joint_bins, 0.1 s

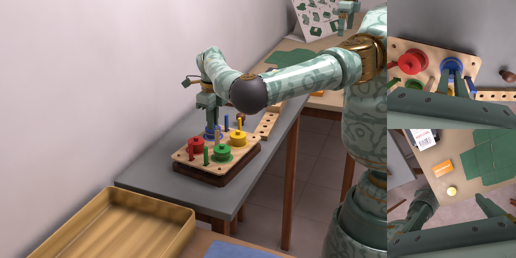R joints 148 79 -125 117 146 -123 70, 381 -401 224, 0 0 -100, 14 -99 0, 110. L joints 88 73 -83 110 119 -106 79, 438 381 91, 1 0 -100, 14 -99 0, 14. Torso joints 311. Base. Camera -338 1256 705, 62 -63 -47, -73 -68 -5

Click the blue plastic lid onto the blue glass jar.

129 129 128 129 128 127 128 255 131 129 129 130 131 124 131 15 128 128 128 128
